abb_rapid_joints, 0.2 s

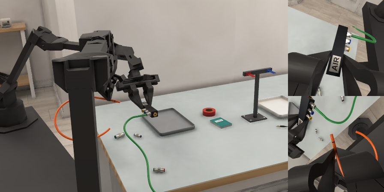R joints 61 10 80 3 70 -79, 287 -48 1047, 12 31 -94, -64 -71 -31, 5. L joints 42 37 61 36 62 116, 431 -14 968, -8 -64 -77, -100 9 3, 22. Camera -101 -1000 1423, 44 83 -35, 87 -49 -6
T_ROB_R: MoveAbsJ [60.7,10.4,80.5,2.7,70.1,-78.9], vmax, fine, tool0;
T_ROB_R: g_MoveTo 4.7;
T_ROB_L: MoveAbsJ [42.5,36.8,60.9,36.4,61.7,116.2], vmax, fine, tool0;
T_ROB_L: g_MoveTo 21.8;

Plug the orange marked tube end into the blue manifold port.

T_ROB_R: MoveAbsJ [61.0,13.4,77.6,3.2,69.8,-90.8], vmax, fine, tool0;
T_ROB_R: g_MoveTo 0.4;
T_ROB_L: MoveAbsJ [42.6,36.3,59.7,35.5,63.0,117.7], vmax, fine, tool0;
T_ROB_L: g_MoveTo 16.8;
